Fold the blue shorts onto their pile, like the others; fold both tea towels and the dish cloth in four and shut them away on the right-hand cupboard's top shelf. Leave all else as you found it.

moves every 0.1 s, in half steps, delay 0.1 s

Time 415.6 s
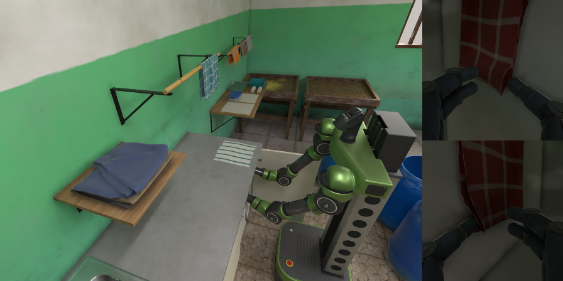C534 R507820566424564515440423522035t500473645i512526646m488526646e618779533 L492820526433564538561576478035t500527646i512475647m488474647e583772452

R551478483502500505500 L549478478502500505500
R553478478503500508500 L555478480503500510500
R555480474504500512500 L556480481504500512500
R553480473506500513500 L558480482505500515500
R553482473505500515500 L558482482505500515500
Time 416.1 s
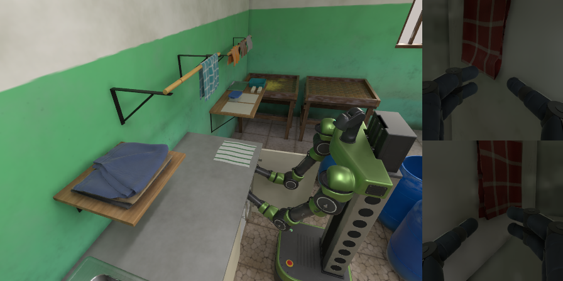C534 R518816562421560516444420521035t500473645i512526646m488526646e630785529 L503816521430560539556580479035t500527646i512475647m488474647e593780445

R553482473506500513500 L558482483505500515500
R554482471506500513500 L556482483506500513500
R550482474506500513500 L553482484506500513500
R537486482503500510500 L537486486
L520492493
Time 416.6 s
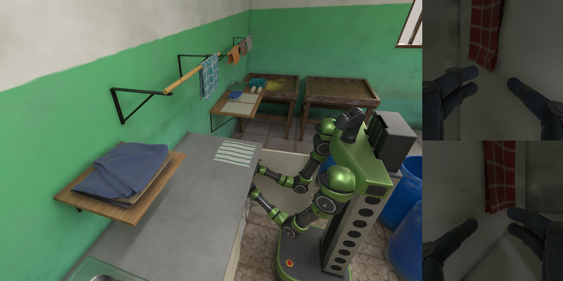C534 R529812557416551519452414517035t500473645i512526646m488526646e645790523 L515812518424551541548586482035t500527646i512475647m488474647e605786436

hold
hold
hold
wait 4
L502498501
hold
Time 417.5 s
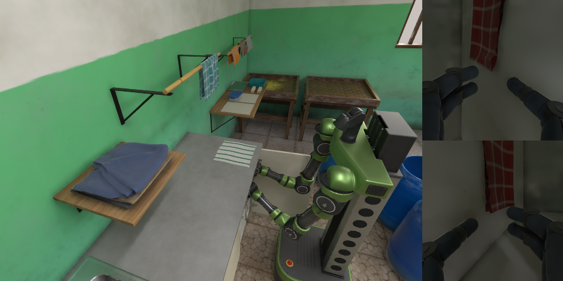C534 R531811556415550519453414517035t500473645i512526646m488526646e648791522 L516811517424550541547586483035t500527646i512475647m488474647e607787434

hold
hold
R521500491501500503500t500499500i500501500m500501500 L521500489501500503500t500501500i500499500m500499500
R543502482t500498500i500502500m500502500 L544502480500500504500t500503500i500497500m500498500
R566504474502500505500 L566504472502500505500
R577504472502500505500t500497500i500503500m500503500 L576504469502500505500t500503500i500497500m500497500
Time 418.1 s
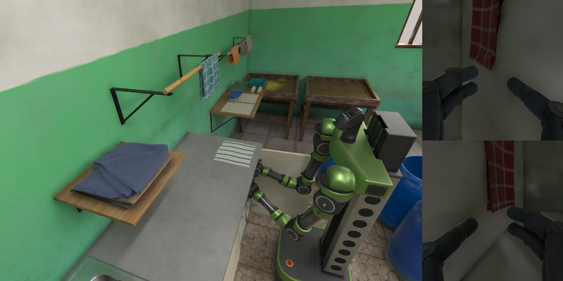C534 R533812555415549519453413517037t500472645i512526646m488527646e652791521 L519812516423549541546587483037t500527646i512474647m488474647e609788432

R585506468503500508500 L583504467502500507500
R590506466503500508500t500497500i500504500m500503500 L588504465503500508500t500503500i500497500m500497500
R595506463503500508500 L593506463503500508500
R598506462503500508500t500496500i500504500m500504500 L597506460503500508500t500504500i500496500m500496500
R600506463503500508500t500497500m500503500 L597506458503498508500
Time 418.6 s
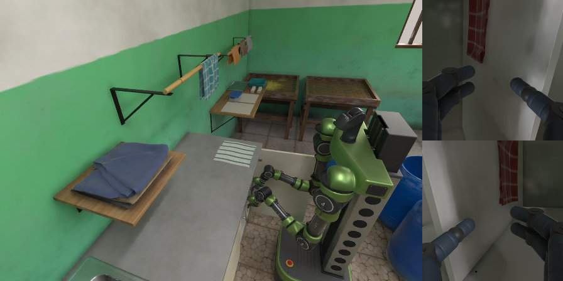C534 R552813548413545520458411515044t500469645i512530646m488530647e673791514 L537813509421544542542589485045t500531646i512470647m488470647e622792419

R600506463503500508500t500496500i500504500m500504500 L597506458503498510500t500503500i500496500m500496500
R598506462503500508500 L595506459t500502500
R593506463503502508500t500496500i500504500m500504500 L592506460502500507500t500503500i500496500m500496500
R588506465503502508500 L589506463503500508500t500503500
R583506467503502508500t500497500i500503500m500503500 L584506465503500508500t500504500i500497500m500497500
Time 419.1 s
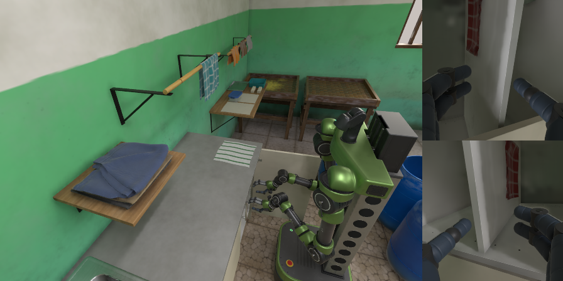C534 R573814540410539521463408513053t500464645i512535646m488534646e699784507 L558814500418539542537592486053t500535646i512465647m488466647e631791401

R575504471502500507500 L574504468502498507500m500498500
R566504474502500507500 L562504472502498507500
R542502484m500501500 L541502481
R523502491
hold
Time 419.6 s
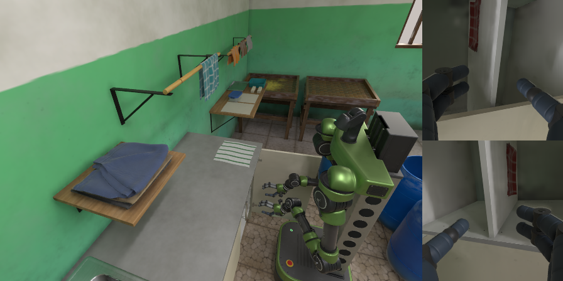C534 R588815534409534522468406512058t500462645i512537646m488537646e717773505 L574815494416534542532594488059t500539646i512463647m488463647e630788388

R500500500
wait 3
L500502500
R500502500 L499502502
hold
hold
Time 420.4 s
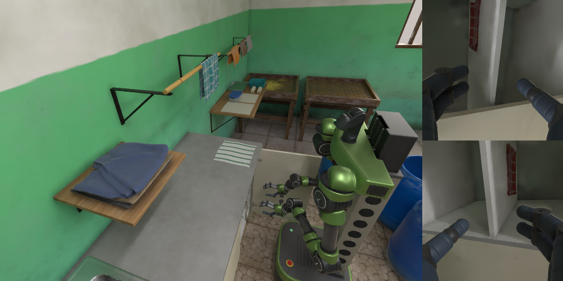C534 R589815534409534522468406512059t500462645i512537646m488537646e718773505 L574815493416534542532594488059t500539646i512463647m488463647e630788388

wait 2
R498496499 L500496500
R498490499e499494504 L500490500e500492500
R500482500e499484502 L500482500e500484500
R500474500e499474502 L500474500e500474500
R500466500e500466500 L501468498e501466498
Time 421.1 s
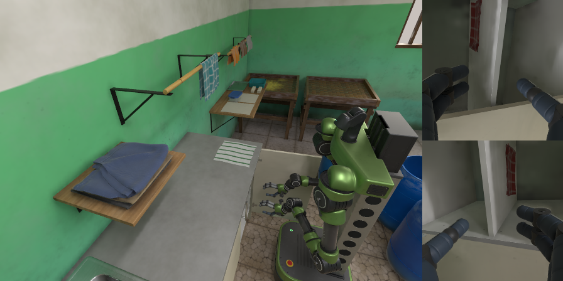C534 R589814534409534523468406512059t500462645i512537646m488537646e718772506 L574814494416534542532594488059t500539646i512463647m488463647e630787388

R500458500e499458502 L501460498e501458498
R500452500e500452500 L500452500e500452500
R500446500e500448500 L500444500e500450500
R500438500e500448500 L500438500e499448502
R500440500e502448501 L500440500e500448500
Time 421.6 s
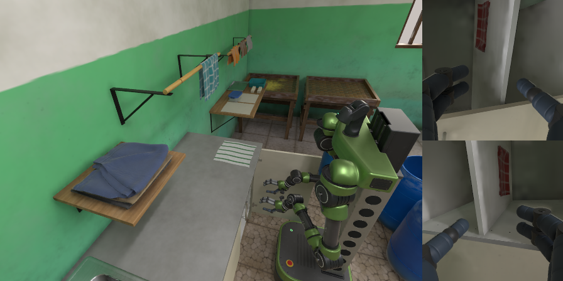C534 R589805534409534523468406512059t500462645i512537646m488537646e718763506 L574805494416534542532594488059t500539646i512463647m488463647e630778388

R500442500e502448501 L500444500e500448500
R500448500e499448502 L500448500e500448500
R500446500e499448502 L500446500e500448500
R500446500e500448500 L500446500e500448500
R500446500e502448501 L500446500e500448500
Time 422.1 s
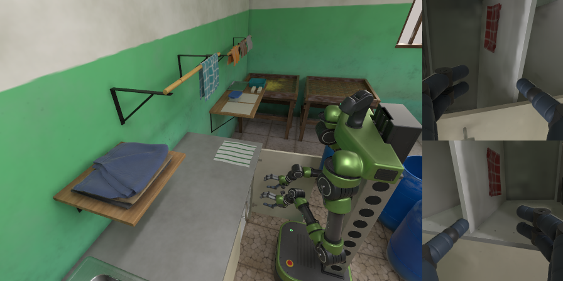C534 R589792534409534523468406512059t500462645i512537646m488537646e718751506 L574792494416534542532594488059t500539646i512463647m488463647e630767388

R502450501e500448500 L500450500e500448500
R500448500e501448503 L500448500e500448500
R500450500e499448502 L501450498e500448500
R500446500e499448502 L501446498e500448500
R500448500e500448500 L501448498e500448500
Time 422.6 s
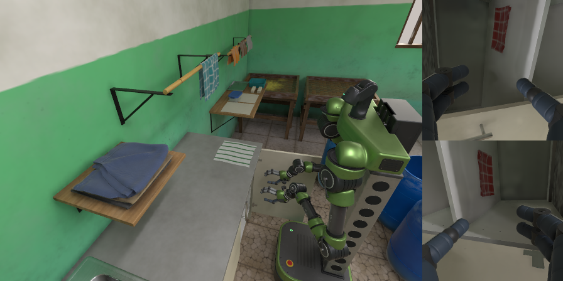C534 R589780534409534523468406512059t500462645i512537646m488537646e718740506 L574781494416534542532594488059t500539646i512463647m488463647e630755388

R500450500e499448502 L500450500e500448500
R501448498e501448503 L500448500e500448500
R500448500e501448503 L500448500e500448500
R500448500e500448500 L500448500e500448500
R500446500e500448500 L502446501e500448500
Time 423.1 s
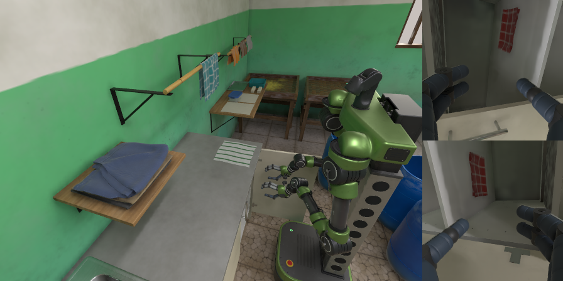C534 R589769534409534523468406512059t500462645i512537646m488537646e718729506 L574769494416534542532594488059t500539646i512463647m488463647e630744388

R500448500e500448500 L500448500e500448500
R500448500e501448503 L500448500e500448500
R502448501e502448501 L500448500e500448500
R500448500e501448503 L500448500e500448500
R500448500e499448502 L500450500e500448500
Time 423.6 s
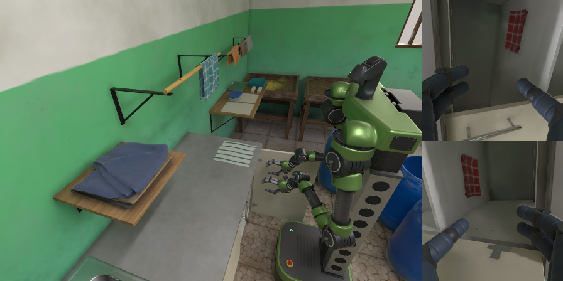C534 R589758534409534523468406512059t500462645i512537646m488537646e718717506 L574758494416534542532594488059t500539646i512463647m488463647e630733388

R500448500e499448502 L500448500e500448500
R500446500e500448500 L501446498e500448500
R500448500e500448500 L501448498e500448500
R501448498e501448503 L501448498e500448500
R501450498e501448503 L500450500e500448500
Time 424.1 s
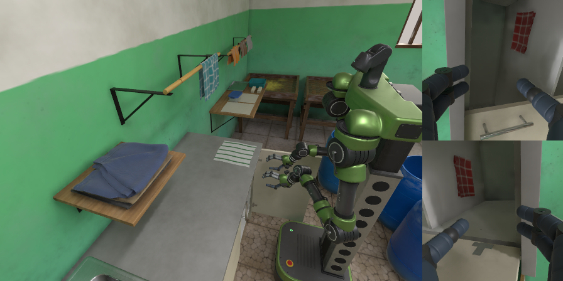C534 R589747534409534523468406512059t500462645i512537646m488537646e718706506 L574747494416534542532594488059t500539646i512463647m488463647e630721388

R500448500e499448502 L500448500e500448500
R500448500e500448500 L500446500e500448500
R500448500e500448500 L500448500e500448500
R500448500e500448500 L500450500e500448500
R502448501e500448500 L500448500e500448500
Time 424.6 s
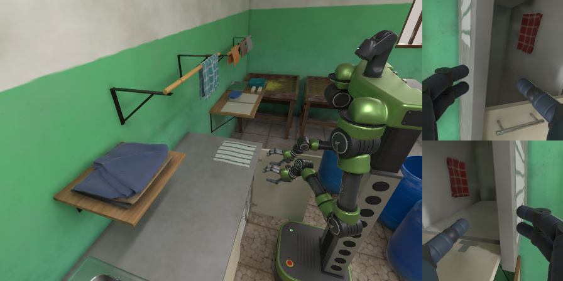C534 R589735534409534523468406512059t500462645i512537646m488537646e718695506 L574735494416534542532594488059t500539646i512463647m488463647e630710388

R502448501e500448500 L500448500e500448500
R500448500e499448502 L500446500e500448500
R500446500e499448502 L500448500e500448500
R500450500e499448502 L500450500e500448500
R500456500e499448502 L500456500e501448498
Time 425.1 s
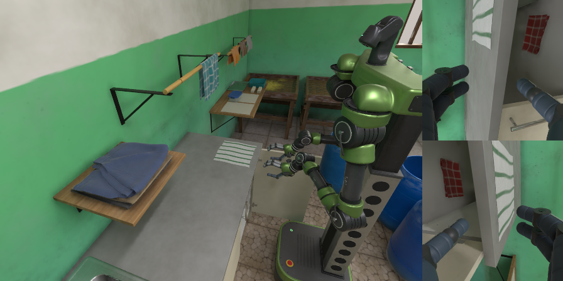C534 R589724534409534523468406512059t500462645i512537646m488537646e718683506 L574724494416534542532594488059t500539646i512463647m488463647e630698388

R500464500e499452502 L501462498e501450498
R500470500e499462502 L501472498e501462498
R501478498e499476502 L503480499e501476498
Re501488503 L502488501e500488500
hold
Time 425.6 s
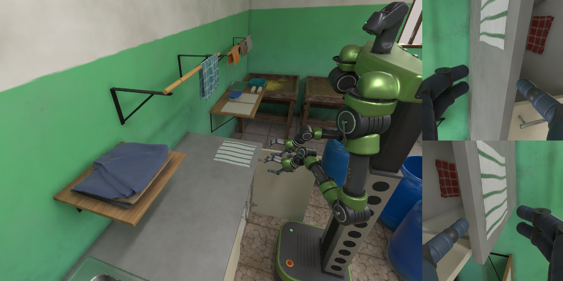C534 R589716534409534523468406512059t500462645i512537646m488537646e718674506 L574716494416534542532594489059t500539646i512463647m488463647e630689388

hold
hold
B500500499
B499503494
B498508484
B497514473
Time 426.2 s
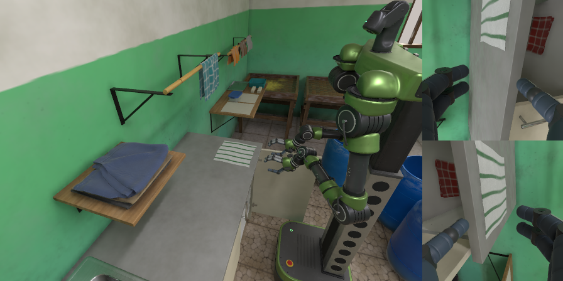C534 R589716534409534523468406512059t500462645i512537646m488537646e718673505 L575716494416534542532594488059t500539646i512463647m488463647e630688388

B497519463
B496523454
B495527446
B495531438
R500498500 B495535431
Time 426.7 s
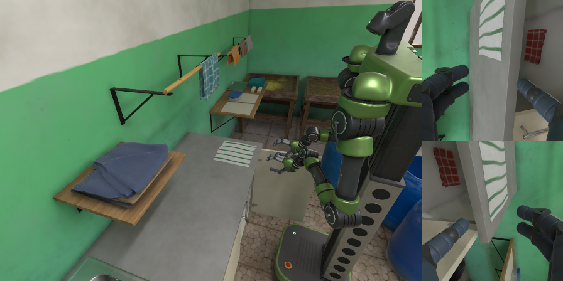C534 R599715533413534536470406516059t500462645i512537646m488537646e723673486 L579715496423534554530594484059t500539646i512463647m488463647e618688383

B494537426
B494539423
B494540421
B494540420
B494539421
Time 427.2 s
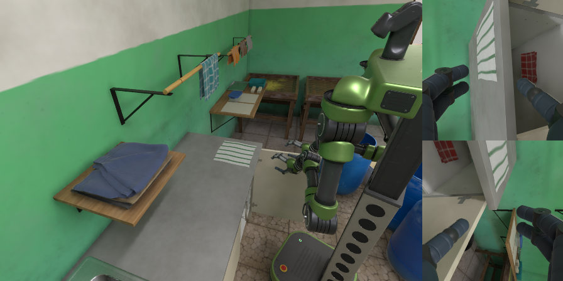C534 R617715528426534559476406524059t500462645i512537646m488537646e722673448 L587715498441534573524594476059t500539646i512463647m488463647e593688379

L497500501 B494538423
B495537427
B495534432
B495531438
B495527446
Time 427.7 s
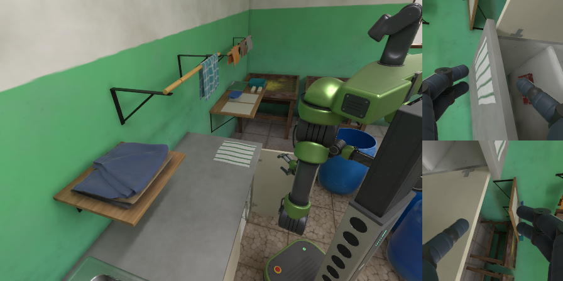C534 R633715518446534577484406530059t500462645i512537646m488537646e712673413 L596715498464534587516594470059t500539646i512463647m488463647e568688381

B496523455
B497518464
B497513474
B498507484
hold
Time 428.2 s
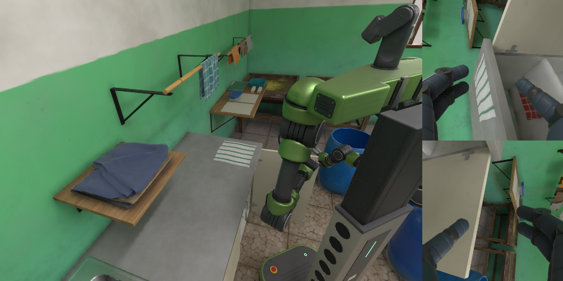C534 R640715511459534585488406532059t500462645i512537646m488537646e702673394 L600715497478534592512594468059t500539646i512463647m488463647e555688386

hold
hold
hold
hold
hold
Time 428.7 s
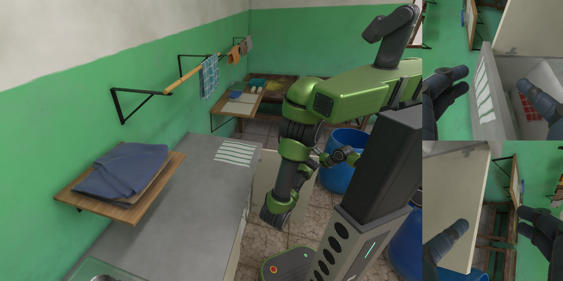C534 R642715511460534585489406532059t500462645i512537646m488537646e701673393 L601715497479534592511594468059t500539646i512463647m488463647e555688387

R492498505500492494500 L483498506500492494500
R487498512501484487500 L466498515499484487500
R480498518502478484500 L451498522498476482500
R478498519501476481500 L446498524496474481500
R476498519501476479500 L444496524497472480500
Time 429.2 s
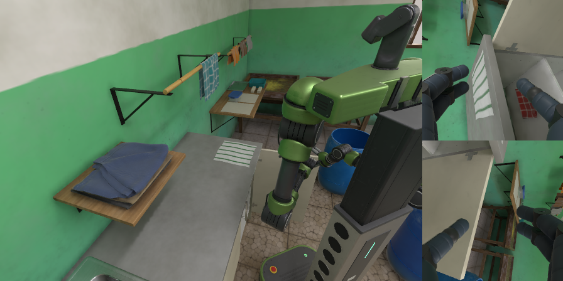C534 R639715512455536582481407531059t500461645i512537646m488537646e699675395 L596715499474536590519593469059t500539646i512463647m488463647e556689385

R476496519501474479500 L443496526497472480500
R476496519501474479500 L443496527498472478500
R475496520501474479500 L442496529498470478500
R473496520502472477500 L439496530496470477500
R471496519502472477500 L439496532496470477500
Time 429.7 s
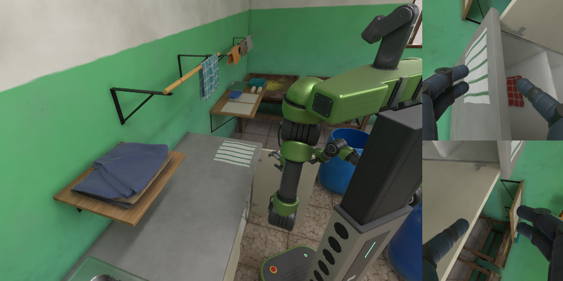C534 R634715517447543573461411524059t500461645i512537646m488537646e695681403 L584715504462543582540587473059t500539646i512463647m488463647e562689386

R469496518502470477500 L439496532496468477500
R468496518502470477500 L438496534497468475500
R468496518502470477500 L438496534497466475500
R466496517503470475500 L437498536497468475500
R464498516501470475500 L439498537497466475500
